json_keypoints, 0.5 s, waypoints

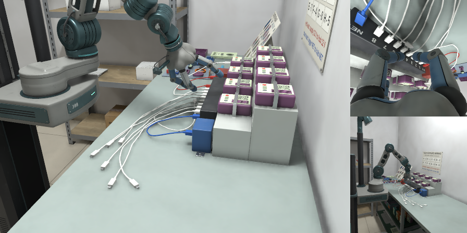R 516 207 914, 32 38 -87, -19 92 34, 118, tips 0 -26 158, 26 0 157, 0 110 149, -98 0 155. Base. Camera 743 -795 1276, -26 86 -44, 96 28 -1
{"arm": {"points": [477.7, 161.1, 1018.5, 528.4, 143.0, 891.0, 502.8, 270.2, 937.2], "thumb": [0.0, -26.5, 157.8], "index": [26.3, 0.0, 157.3], "middle": [0.0, 110.2, 149.0], "ring": [-98.0, 0.0, 154.6]}, "base": [0.0, 0.0, 0.000]}

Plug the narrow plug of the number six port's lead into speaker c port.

{"arm": {"points": [484.1, 143.9, 1001.3, 549.3, 157.8, 882.1, 478.9, 257.8, 926.3], "thumb": [0.0, -26.6, 157.4], "index": [26.5, 0.0, 157.2], "middle": [0.0, 102.2, 153.2], "ring": [-92.6, 0.0, 156.4]}, "base": [0.1, 0.0, -0.001]}
